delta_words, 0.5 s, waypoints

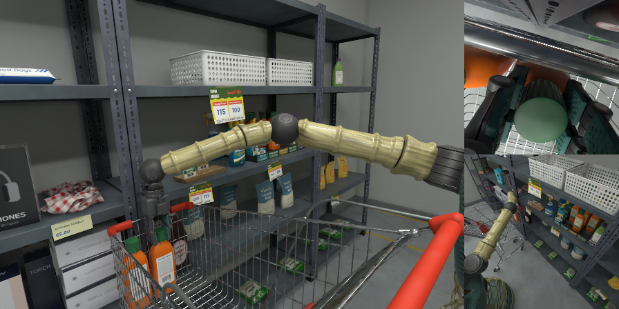R -270 450 830, 0 100 0, 75 0 66, 38. Base. Camera 709, -1 21 98, 100 4 0

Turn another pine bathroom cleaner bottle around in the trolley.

R near 2 tipaway 0 close 9 B500500500
